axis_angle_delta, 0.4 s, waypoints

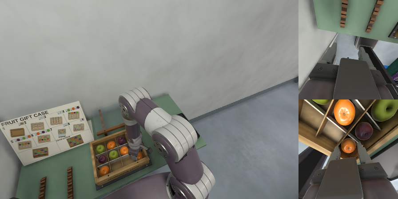R 346 -93 71, 0 0 -100, 77 -64 0, 56. L 244 408 169, -1 0 -100, 0 -100 0, 70. Base. Camera 16 -30 884, 63 -28 -72, -40 -92 0

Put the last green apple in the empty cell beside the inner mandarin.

right position: 0.8 -5.4 4.5; rotation: -0.01 -0.05 -1.00 3.7; gripper: 5.7
left position: -0.1 0.0 0.0; rotation: 0.95 -0.30 0.09 0.1
base: 0.0 0.0 0.0
